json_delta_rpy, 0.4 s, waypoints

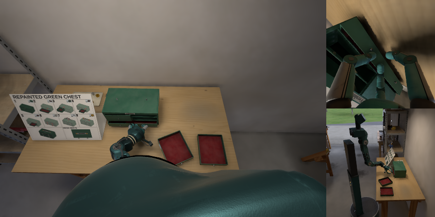R 508 -71 45, 62 -32 -71, 8 93 -35, 29, tips 0 -22 152, 20 12 153, -20 11 152. Base. Head -26 57. Camera 93 -30 876, 49 -23 -84, -43 -90 0

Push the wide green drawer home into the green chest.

{"arm": {"position": {"x": 21.6, "y": -10.4, "z": 0.0}, "rotation": {"roll": 0.0, "pitch": 0.1, "yaw": 0.0}, "grip": 0.21, "thumb": {"thumb_x": 0.0, "thumb_y": -3.0, "thumb_z": 0.9}, "index": {"index_x": -0.2, "index_y": -0.4, "index_z": -0.1}, "middle": {"middle_x": -0.6, "middle_y": 0.2, "middle_z": -0.2}}, "base": {"forward": 0.2, "left": 0.0, "turn_left": 0.0}, "head": {"pan": 0.2, "tilt": 0.0}}
